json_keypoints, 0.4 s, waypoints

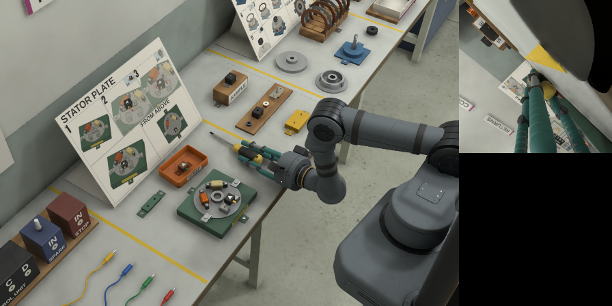R 604 -77 27, 98 2 -20, -20 -1 -98, 39. Base. Camera -126 826 1274, 45 -51 -73, -74 -67 1
{"arm": {"points": [486.5, -79.0, 51.8, 610.0, -76.7, 56.3, 597.9, -77.4, -1.7]}, "base": [0.0, 0.0, 0.000]}

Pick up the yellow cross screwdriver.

{"arm": {"points": [486.5, -79.0, 49.2, 608.3, -76.8, 44.9, 599.6, -77.2, 3.7]}}
